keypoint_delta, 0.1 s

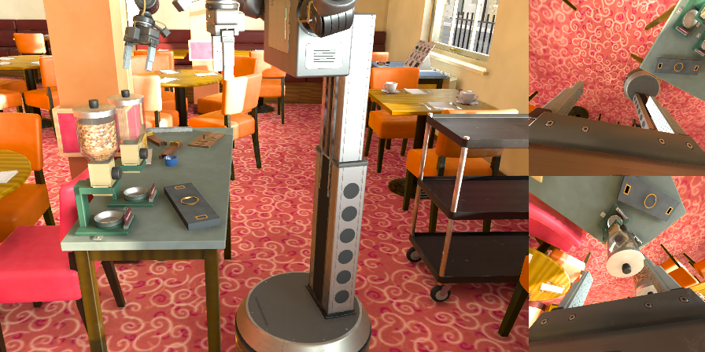R -408 225 1504, -15 94 -31, 85 -3 -53, 90. L -86 152 981, 0 100 0, -27 0 96, 110. Base. Camera 668, 0 37 93, 100 -1 0

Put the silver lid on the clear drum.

R501500499500500500500500500 L500501498 B500500500
